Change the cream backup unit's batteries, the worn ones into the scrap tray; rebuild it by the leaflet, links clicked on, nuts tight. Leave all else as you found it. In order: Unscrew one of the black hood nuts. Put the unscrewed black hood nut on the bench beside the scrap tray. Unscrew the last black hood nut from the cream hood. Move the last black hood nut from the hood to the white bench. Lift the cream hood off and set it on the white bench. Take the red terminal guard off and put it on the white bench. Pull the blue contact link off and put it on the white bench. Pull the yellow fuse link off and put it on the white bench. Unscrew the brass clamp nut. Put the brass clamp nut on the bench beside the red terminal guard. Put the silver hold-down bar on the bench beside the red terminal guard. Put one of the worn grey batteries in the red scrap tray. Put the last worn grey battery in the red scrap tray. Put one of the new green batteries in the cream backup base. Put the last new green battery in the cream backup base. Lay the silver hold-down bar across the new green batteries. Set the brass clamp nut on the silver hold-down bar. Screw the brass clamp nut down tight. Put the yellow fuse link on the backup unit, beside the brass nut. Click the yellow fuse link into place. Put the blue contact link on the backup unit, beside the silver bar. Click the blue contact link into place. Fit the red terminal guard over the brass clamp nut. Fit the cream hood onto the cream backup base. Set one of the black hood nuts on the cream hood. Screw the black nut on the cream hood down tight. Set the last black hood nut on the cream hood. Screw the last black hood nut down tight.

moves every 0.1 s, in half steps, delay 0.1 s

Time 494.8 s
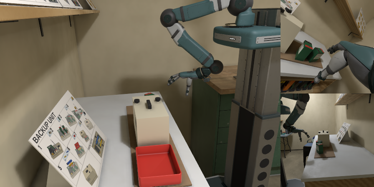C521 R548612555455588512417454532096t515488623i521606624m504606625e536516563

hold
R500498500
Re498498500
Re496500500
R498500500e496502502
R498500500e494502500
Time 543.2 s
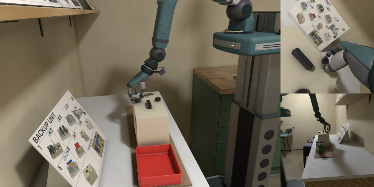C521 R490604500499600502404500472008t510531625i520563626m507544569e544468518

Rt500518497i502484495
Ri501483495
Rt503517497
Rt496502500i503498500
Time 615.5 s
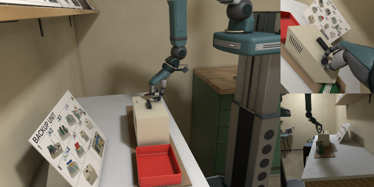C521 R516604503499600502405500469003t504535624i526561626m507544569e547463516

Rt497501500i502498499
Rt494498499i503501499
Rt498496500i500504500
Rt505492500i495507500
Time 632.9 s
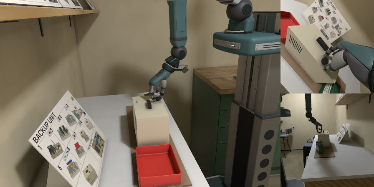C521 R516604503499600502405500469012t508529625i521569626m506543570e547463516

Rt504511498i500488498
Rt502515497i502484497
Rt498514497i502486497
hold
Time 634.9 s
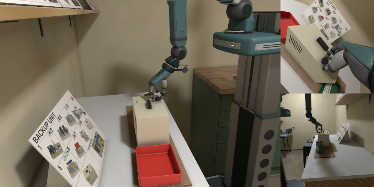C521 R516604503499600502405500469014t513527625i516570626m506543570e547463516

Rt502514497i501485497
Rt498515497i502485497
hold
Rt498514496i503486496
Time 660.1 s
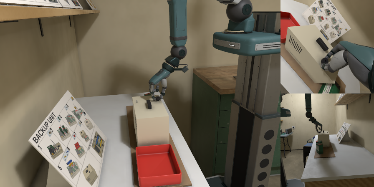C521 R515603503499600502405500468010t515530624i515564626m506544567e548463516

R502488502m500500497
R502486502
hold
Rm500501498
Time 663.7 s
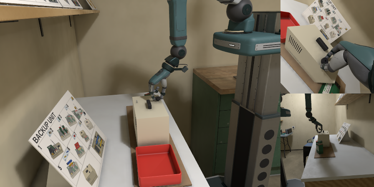C521 R515603503500600502405500469011t515528624i515565626m507543574e548463516

Rm500500497
Rm500500497
Rm500500497
Rm500500497
hold
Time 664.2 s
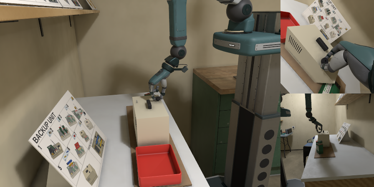C521 R515603503500600502405500469009t515529624i516564626m507543568e547463516

Rm500500497
hold
Rm500500497
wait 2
Rt502512497m500501499
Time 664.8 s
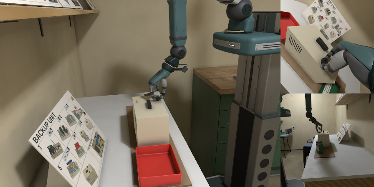C521 R515603503500600502405500469009t515529624i516564626m507543564e548463516

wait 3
Rt501506498i501494498m500500501
Rt500496500i500504500m500500502
Rt500495500i500504500m500499503
Rm500500503
Rt501498500i499502500m500500503
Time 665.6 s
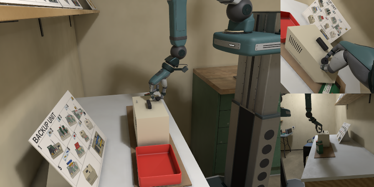C521 R516603503500600502405501469015t515526624i516567626m507544566e548463516

Rt502499500
Rt501501500i499499500
Rt501506499i501494499m500500501
Rt501513498i502487498
Rt500516497i502484497m500500501
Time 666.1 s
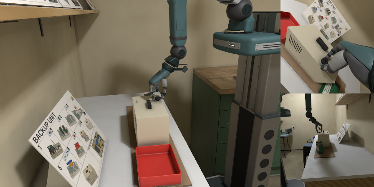C521 R515603503500600502405500469012t517528624i515566625m507544568e548462516

Rt497514497i502485496m500500501
hold
Rt497514497i504485496m500500501
Rt496515496
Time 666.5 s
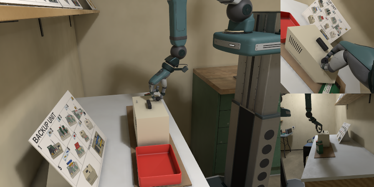C521 R515603503500600502405500469009t515530624i515564626m507544569e548462516

Rt496516496i505484495
Rt497517496
R500500500t498517497i503483495
Rt500517497i501483495
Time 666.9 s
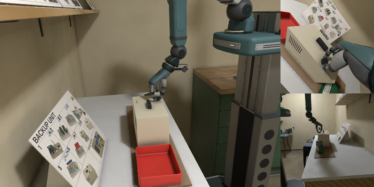C521 R515603503500600502405500469007t508531624i523563626m507544570e548462516

Rt502517497i499483495
Rt496502500i502497500
Rt495499500i503501500m500500501
Rt497497500
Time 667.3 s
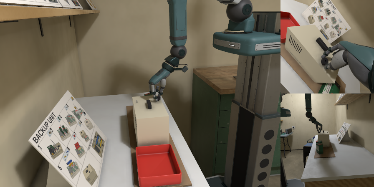C521 R515603503500600502405500469002t501534624i529559626m507544570e548462516

Rt501495500i499504500
Rt508492500i492507500
Rt514492500i486508500
Rt515495500i487505500
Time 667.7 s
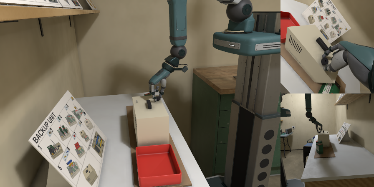C521 R515603503500600502405500469011t504528624i526565626m507544570e548462516

Rt510501499i492498499
Rt505509498i498490498
Rt501515497i501484497
Rt497514497i502485496
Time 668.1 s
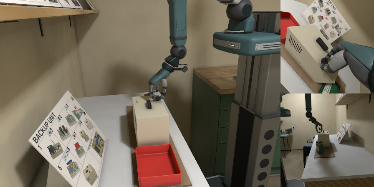C521 R515603503500600502405500469011t516528624i515565625m507544570e548462516

hold
Rt497514497i503486496
Ri504486496
Rt499516497i505485496
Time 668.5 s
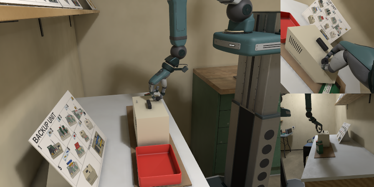C521 R515603503500600502405500469009t512529624i516563626m507544570e548462516

Rt499516497i504485496
Rt500517497i503484495
Rt501517497i501484495
Ri500484495
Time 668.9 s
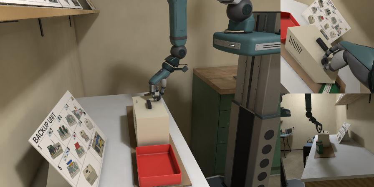C521 R516603503500600502405500469004t505533624i525561626m507544570e548462516

Rt498502500i503497500
Rt496499500i503500500
Rt496497500i504503500
Rt499496500i501504500
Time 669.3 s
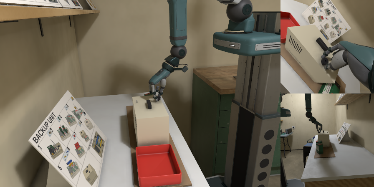C521 R516603503500600502405500469002t500535624i530559626m507544570e548462516

Rt505493500i495507500
Rt512492500i488508500
Rt515493500i485506500
Rt512498500i489501500
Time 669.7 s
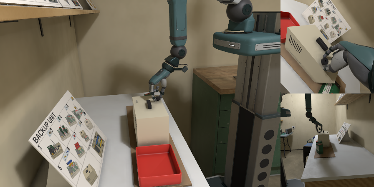C521 R515603503500600502405500469013t508527624i523567626m507544570e548462516

Rt506506499i495493499
Rt503513498i501486498
Rt501515497i502484497
Rt497513497i502486496
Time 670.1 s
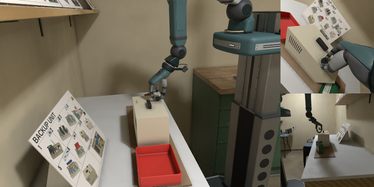C521 R515603503500600502405500469009t516530624i515564626m507544570e548462516

hold
Ri503486496
Rt498513497i503486496
Rt499514497i504486496
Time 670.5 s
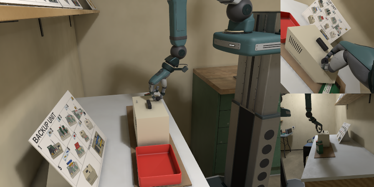C521 R515603503500600502405500469009t513530624i516563626m507544571e548462516

hold
Rt500514496
Rt500514496i501485495
hold
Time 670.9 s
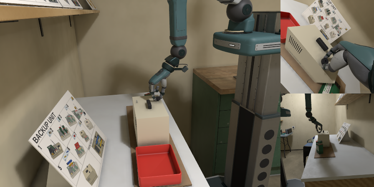C521 R515603503500600502405500469008t510531624i519563626m507544571e548462516

Rt499498500i501501499
Rt499495500i502504499
Rt500495500
Rt502496500i499503500
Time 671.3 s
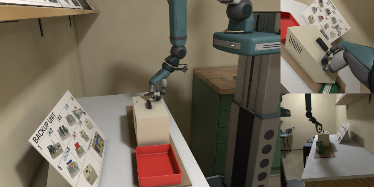C521 R516603503500600502405500469012t508528624i521565625m507544571e548462516

Rt505497500i495502500
Rt507498500i493502500
Rt507500500i495500500
Rt504505500i498496500
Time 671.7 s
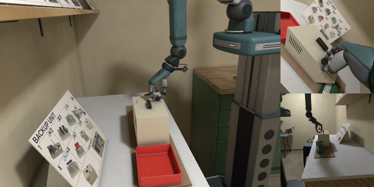C521 R515603503500600502405500469017t514524624i516568625m507544571e548462516

Rt502512498i501489498
Rt501516497i502484497
Rt497514497i502485497
hold
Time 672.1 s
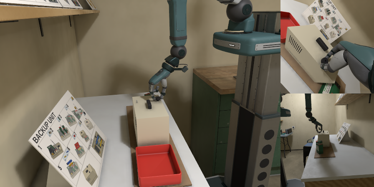C521 R515603503500600502405500469010t516529624i515564626m507544571e548462516

hold
Ri502486496
hold
hold
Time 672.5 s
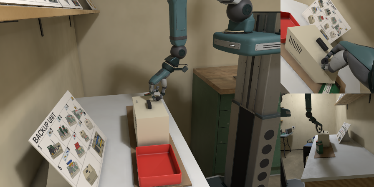C521 R515603503500600502405500469009t513529624i515564626m507544571e548462516

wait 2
Ri503486496
Rt503513497i502488496
Rt503506499i501495498
Rt502497500i500503500
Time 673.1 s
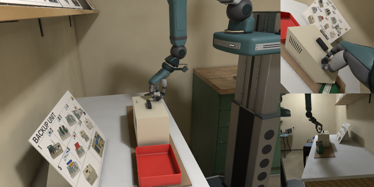C521 R515603503500600502405500469009t513529624i517563626m507544571e548462516

Rt501495500i500505500
hold
hold
hold
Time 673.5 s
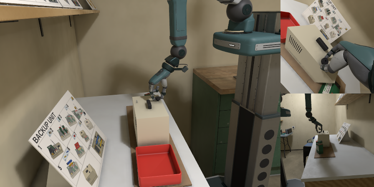C521 R516603503500600502405500469016t514525624i516568626m507544571e548462516

Rt501500500
Rt501500500
Ri499500500m499500503
Rm499500504
Rt500501500
hold
R502500500t500505500i500494500
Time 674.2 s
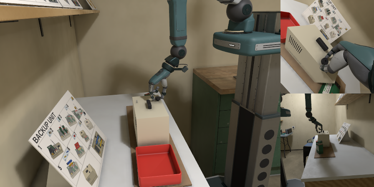C521 R515603503500600502405500469016t515525624i515569626m506544574e548462516

Rt500505500i500493500
Rt500505500i500493500
Rt500500499i500497499
Rt500505499i501492498m500500499
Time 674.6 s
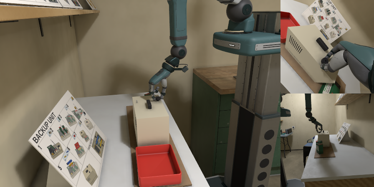C521 R516603503500600502405500469011t515528625i515565627m506544574e548462516

Rt501511497i502487496m500500497
Rt501515496i502483495
Ri502484495m500500497
Rm500500497
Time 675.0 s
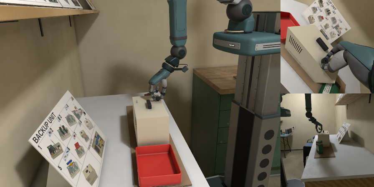C521 R516603503500600502405500469009t515530624i515563626m506544572e548462516

Ri503484495m500500497
Rm500500497
hold
R500496500m500500497
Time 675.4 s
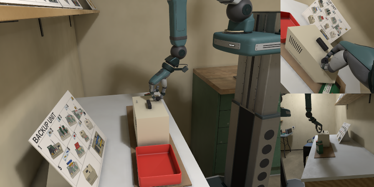C521 R516603503500600502405500469009t515530624i516564626m506544568e548462516

R502492500500498502500
R502490500t502514496m500500497
R502490500
Rm500500497
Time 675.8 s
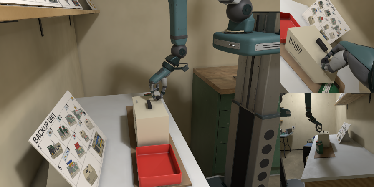C521 R516602503499600502405499468009t515530624i516563626m506544565e548461516

R500496502
hold
hold
R502482500
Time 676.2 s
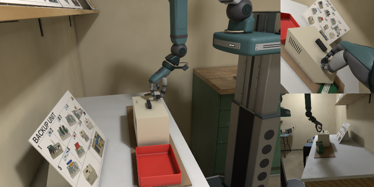C521 R516601503499600503405500468009t515530624i516563626m506544563e549461516

R502464504500502500500
R501452526500506500500
R501456554500514500500
R498480582500522500500
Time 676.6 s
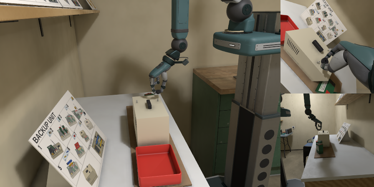C521 R516594506499600503404499471009t515530624i516563626m506544563e552455519

R498510602500528500500
R498532612500530498500
R500540612500530500500
R500544612502530500500
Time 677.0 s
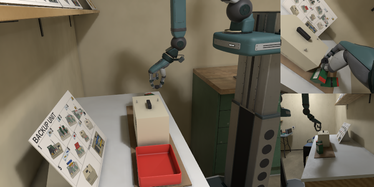C521 R516596526500600502400500490009t515530624i516563626m506544563e551455530

R500546614502530500500
R500546614502530500500
R500548614500530500500
R500548614500530500500
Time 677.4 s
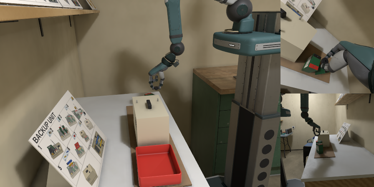C521 R516606547500600502401500511009t515530624i516563626m506544563e545463545

R502548614502530500500
R502546612502528502500
R502546612502528502500
R502546612502526500500t503514496m500501500
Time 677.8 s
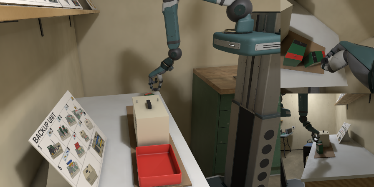C521 R516615569501600502405500531009t515530624i516563626m506544563e543473561

R502546612500526500500
R502546612500524500500
R502546612502524500500
R502546612502522500500
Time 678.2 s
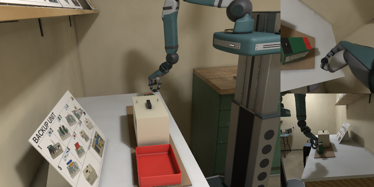C521 R516625591501600502412500548010t516529624i516563626m506545562e545483576

R504546610502522500500
R504544610502520500500
R502544610502520500500
R502542606502518500500
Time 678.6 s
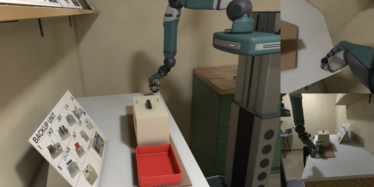C521 R516634613502600502420500560010t516529624i516563626m506545562e550493588

R502540596502516500500
R504530574502512500500
R503520550502508500500
R503508526
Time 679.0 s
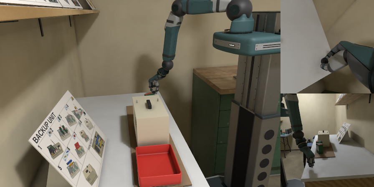C521 R516642630502600502426500568010t516529624i516563626m506545562e555503596

hold
R500500502
R500500500
hold
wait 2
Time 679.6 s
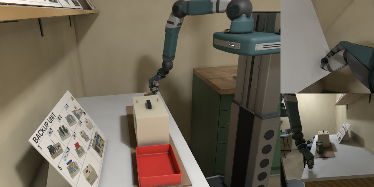C521 R516642632502600502427500568010t516529624i516563626m506545562e556505597

R500508500
R500516500
R502522500
R500520500
hold
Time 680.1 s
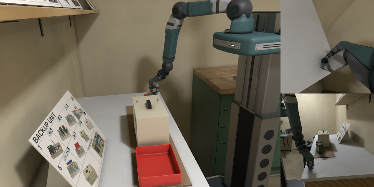C521 R516645632502600502427500568010t516529624i516563626m506545562e556508597

hold
hold
Rt501511497i501488496
Rt500504499i500496499
Rt500499500i500501500
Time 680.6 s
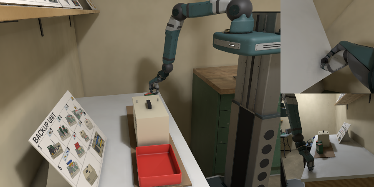C521 R516646632502600502427500568010t516529624i516563626m506545562e556509597

Rt500497500i500503500
Rt500495500i500505500
Rt500490500i500511499m500499505
Rt500493500m500499506
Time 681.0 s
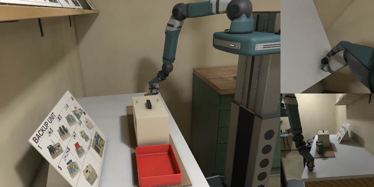C521 R516647632502600502427500568016t516525624i515567626m506545563e556509597

Rt500497500i500506500m500500506
Ri499500500m500500506
Ri500498500m500500505
Rm500499504
